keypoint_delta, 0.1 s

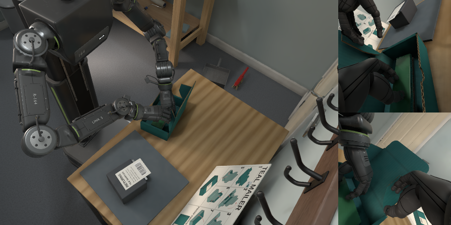R 33 916 590, 45 89 7, 88 -46 13, 36, tips 12 15 105, 18 63 106, 4 65 106, -11 63 102, -23 65 92. L 47 1003 686, 6 100 0, -16 1 99, 26, tips 13 -20 104, 18 -58 105, 3 -58 105, -10 -59 102, -23 -61 92. Base. Camera 1868, 6 83 56, 100 -7 0

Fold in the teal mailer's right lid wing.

R458502459497499510493499528t500500500i500501500m499500500r500500500l500500500 L500507500499499506501500498t501501501i499496501m500499500r500500500l500500500 B500500500
